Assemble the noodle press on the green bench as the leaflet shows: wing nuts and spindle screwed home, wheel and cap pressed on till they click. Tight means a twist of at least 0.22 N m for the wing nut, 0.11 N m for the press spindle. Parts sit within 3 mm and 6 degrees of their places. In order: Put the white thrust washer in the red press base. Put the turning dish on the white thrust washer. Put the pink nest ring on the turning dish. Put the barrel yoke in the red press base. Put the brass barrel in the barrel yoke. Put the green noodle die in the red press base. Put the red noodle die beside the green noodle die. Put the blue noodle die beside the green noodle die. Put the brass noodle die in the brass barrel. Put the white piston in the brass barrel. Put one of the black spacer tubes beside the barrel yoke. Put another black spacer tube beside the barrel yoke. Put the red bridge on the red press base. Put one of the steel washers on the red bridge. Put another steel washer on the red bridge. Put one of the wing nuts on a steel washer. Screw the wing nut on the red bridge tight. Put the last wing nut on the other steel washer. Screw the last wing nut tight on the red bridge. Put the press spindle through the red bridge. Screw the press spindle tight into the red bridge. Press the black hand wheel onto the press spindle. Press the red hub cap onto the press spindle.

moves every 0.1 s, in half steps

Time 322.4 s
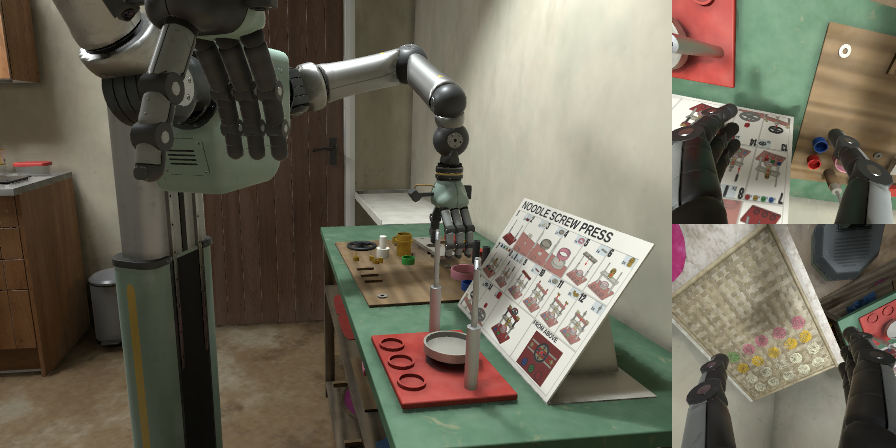C512 R474504352499600501534500594126t500425645i523574647m500574647r477574647e411423394 L563571529500600500481500598104t500561645i523440647m500440647r477440647e547468592

L542536606500542500500
L545536604500540500500
L547536602500536500500
L546534601502532499500e474534552
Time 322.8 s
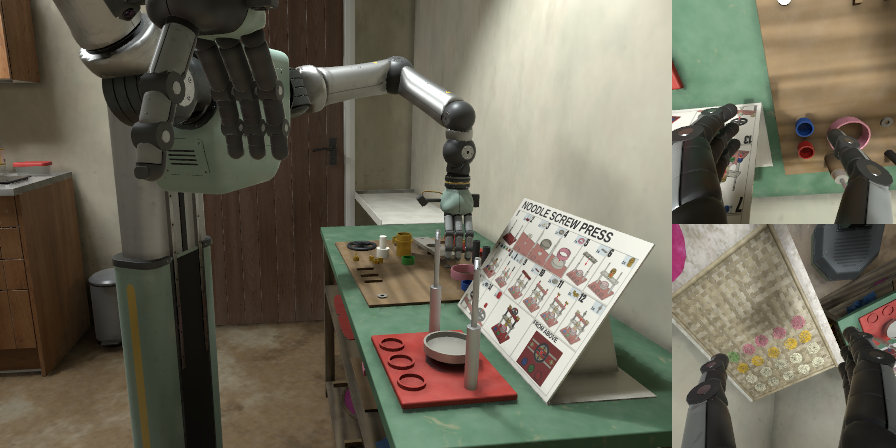C512 R474504352499600501534500594126t500425645i523574647m500574647r477574647e412423394 L574580551500600499510501599104t500561645i523440647m500440647r477440647e540474607

L547536600502530499500e478540541
L547538600500526500500e481534532
L548538597500520500500e483532528
L544534589500512497500
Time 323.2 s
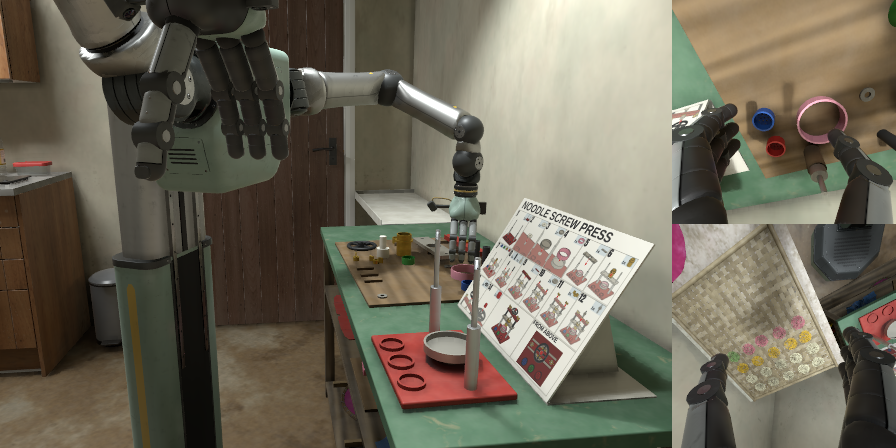C512 R474504352499600501534500594126t500425645i523574647m500574647r477574647e411423394 L584588573499600500527501596104t500561645i523440647m500440647r477440647e536482616

L539530578500506497500
L531526562
L525522546e502522499
L516516531
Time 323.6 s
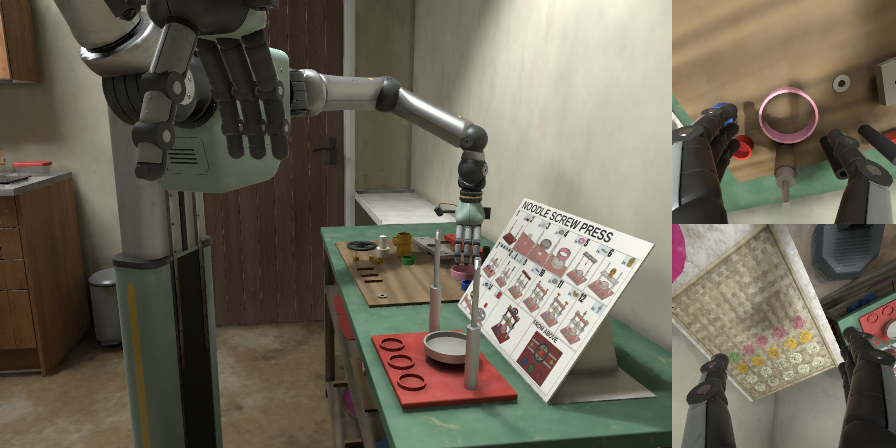C512 R474504352499600501534500594126t500425645i523574647m500574647r477574647e411423394 L591594586500600500529500596104t500561645i523440647m500440647r477440647e535486617

L507510520
hold
hold
hold
hold
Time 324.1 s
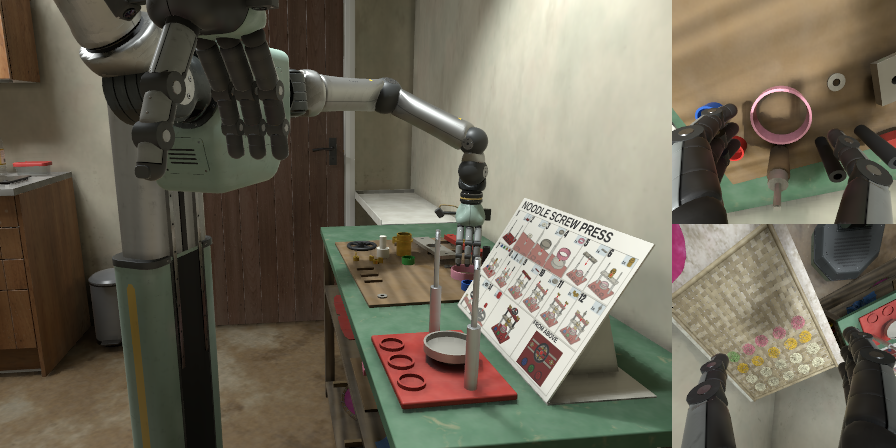C512 R474504352499600501534500594126t500425645i523574647m500574647r477574647e411423394 L592595587500600500529500596104t500561645i523440647m500440647r477440647e534487617

hold
L499500498
hold
L497498500
L497498500
hold
L497500500
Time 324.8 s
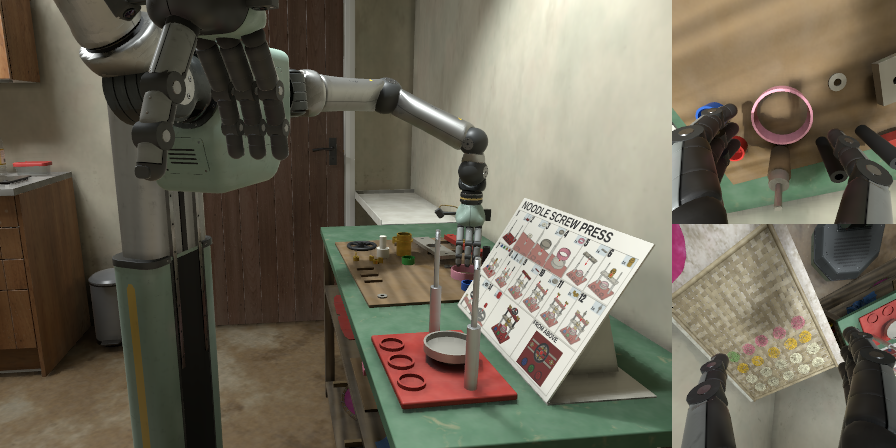C512 R474504352499600501534500594126t500425645i523574647m500574647r477574647e411423394 L592595587500600500529500596104t500561645i523440647m500440647r477440647e535487617

L496514498
L495528494
L496532495
L498530497t500498500i500501500m500501500r500502500
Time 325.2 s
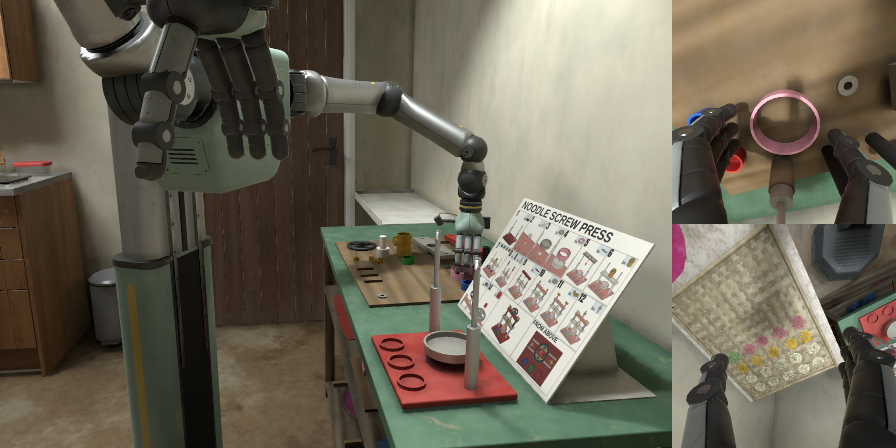C512 R474504352499600501534500594126t500425645i523574647m500574647r477574647e411423394 L592601586500600500528500596104t500561645i523440647m500440647r477440647e536489616

L499522498t500495500i500505500m500505500r500505500
L497514500t500492500i500508500m500508500r500508500
Lt500490500i500510500m500511500r500510500
L497500500t500492500i500505500m500505500r500505500
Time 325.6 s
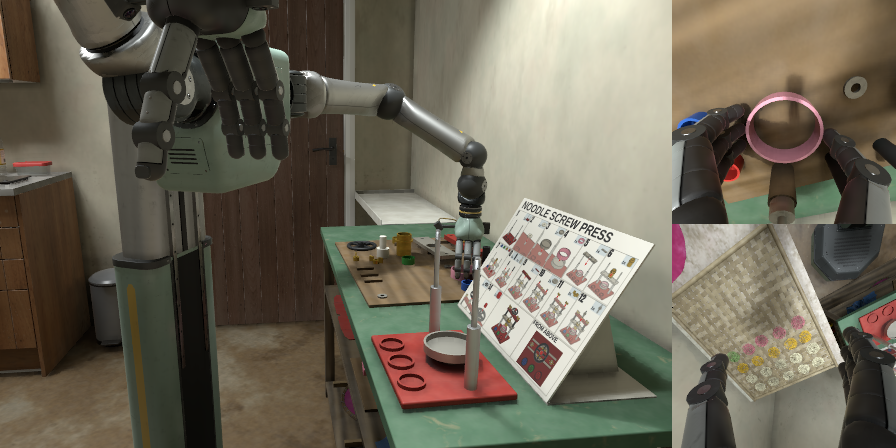C512 R474504352499600501534500594126t500425645i523574647m500574647r477574647e411423394 L592604585500600500529500596087t500553645i523448647m500449647r477449647e536491615

Lt500494500i500505500m500505500r500505500
Lt500507500i500505500m500500499r500505500
Lm500501500r500505500
Lt500500499i500500501r500501500
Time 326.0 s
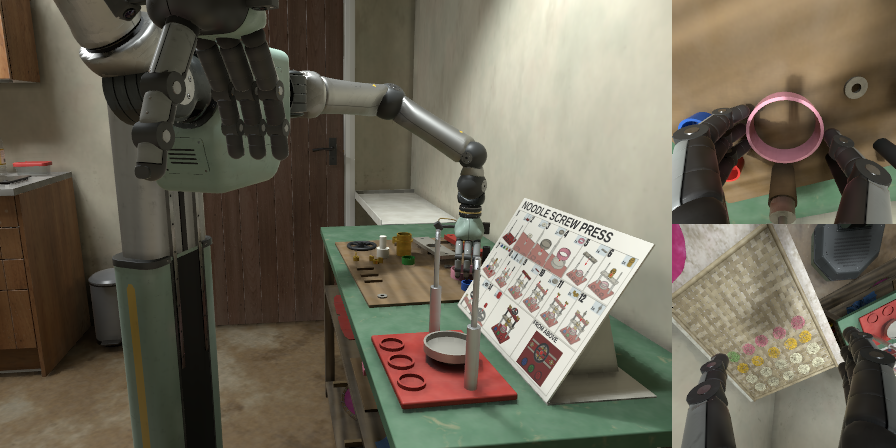C512 R474504352499600501534500594126t500425645i523574647m500574647r477574647e411423394 L591604585500600500529500596090t500557645i523453647m500449646r477453647e536491615

Lt500491500i500502500m500505501r500502500
Lt500487500i500504500m500507500r500504500
Lt500498500i500503499m500501500r500501500
Lt500497500i500499500m500502500r500502500
Lt500493500i500499500m500505500r500503500
Lt500489500i500502500m500506500r500505500
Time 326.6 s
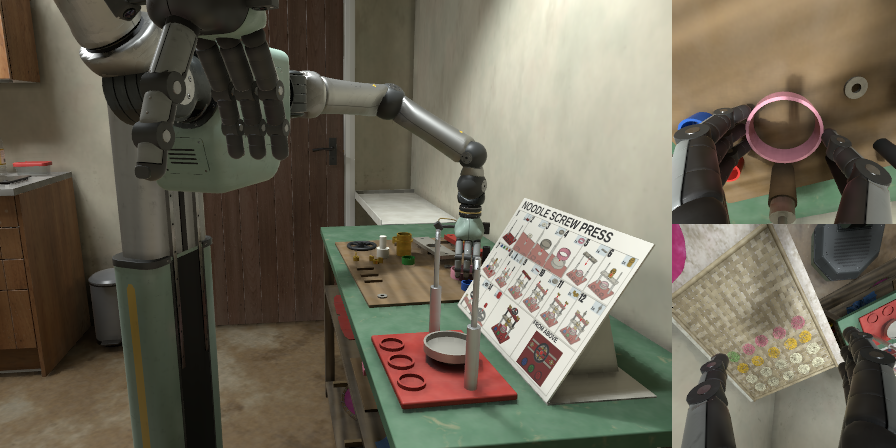C512 R474504352499600501534500594126t500425645i523574647m500574647r477574647e411423394 L591604585500600500529500596085t500552645i523454647m500450646r477454647e536491615

Lt500490500m500507500
Lt500489500i500504500m500509500r500507500
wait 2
L496478495
L493454488
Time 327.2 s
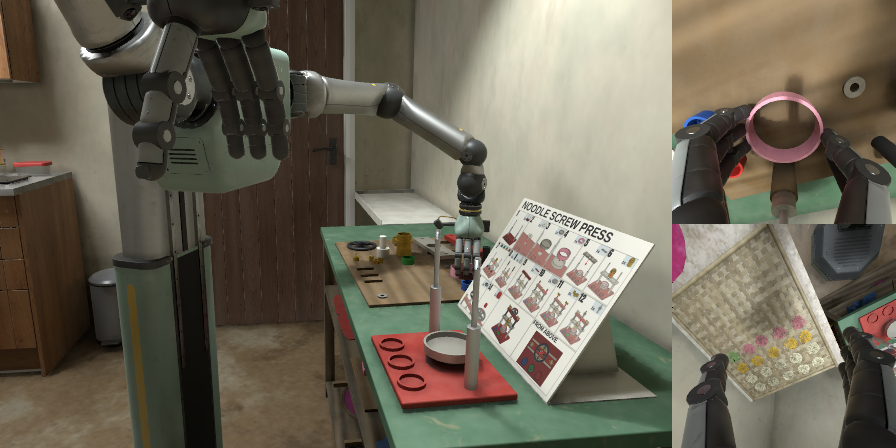C512 R474504352499600501534500594126t500425645i523574647m500574647r477574647e411423394 L591601585500600500529500596084t500552645i523455647m500450646r477455647e536490615

L483438460
L472432433
L468432414e511470482
L466436405501500502500
